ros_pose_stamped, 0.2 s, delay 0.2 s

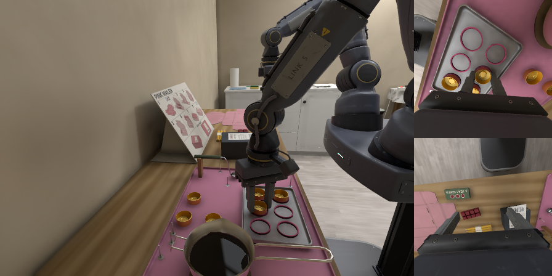R 379 -234 216, 0 0 -100, 0 100 0, 110. L 427 271 28, 0 0 -100, 90 44 0, 35. Base. Camera 455 705 361, 20 -92 -35, -98 -20 -5
right_pose: {position: {x: 0.3793, y: -0.2336, z: 0.2161}, orientation: {x: 0.000, y: -1.000, z: 0.000, w: 0.001}}
right_gripper: {position: 0.1100}
left_pose: {position: {x: 0.4265, y: 0.2706, z: 0.0278}, orientation: {x: 0.530, y: 0.848, z: 0.000, w: 0.002}}
left_gripper: {position: 0.0351}
base: {forward: 0.0000, left: 0.0000, turn_left: 0.000}

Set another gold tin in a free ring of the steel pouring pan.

left_pose: {position: {x: 0.4258, y: 0.2708, z: 0.0270}, orientation: {x: 0.529, y: 0.848, z: 0.000, w: 0.003}}
left_gripper: {position: 0.0501}
base: {forward: 0.0000, left: 0.0001, turn_left: 0.000}
